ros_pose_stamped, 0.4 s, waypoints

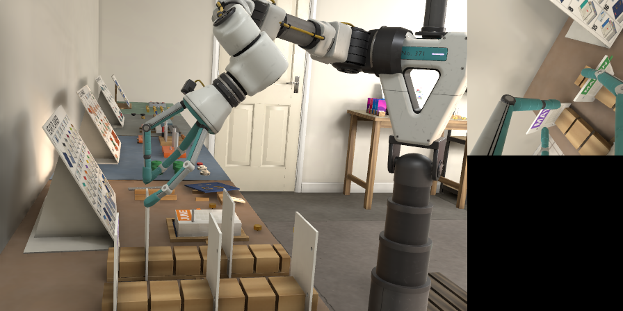R 797 -278 1015, 51 -52 -68, -49 48 -73, 107, tips 0 23 184, 68 39 200, -68 39 200. Base. Camera 1400 330 1222, -82 -54 -19, -56 82 6
pose: {position: {x: 0.7969, y: -0.2782, z: 1.0150}, orientation: {x: -0.354, y: 0.847, z: -0.369, w: 0.148}}
gripper: {position: 0.1073}
thumb: {thumb_x: 0.0000, thumb_y: 0.0234, thumb_z: 0.1839}
index: {index_x: 0.0682, index_y: 0.0389, index_z: 0.1998}
middle: {middle_x: -0.0679, middle_y: 0.0389, middle_z: 0.1999}
base: {forward: 0.0000, left: 0.0000, turn_left: 0.000}

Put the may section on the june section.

pose: {position: {x: 0.8745, y: -0.2244, z: 1.0142}, orientation: {x: -0.328, y: 0.786, z: -0.484, w: 0.200}}
gripper: {position: 0.1076}
thumb: {thumb_x: 0.0000, thumb_y: 0.0232, thumb_z: 0.1840}
index: {index_x: 0.0684, index_y: 0.0388, index_z: 0.1998}
middle: {middle_x: -0.0680, middle_y: 0.0389, middle_z: 0.1998}
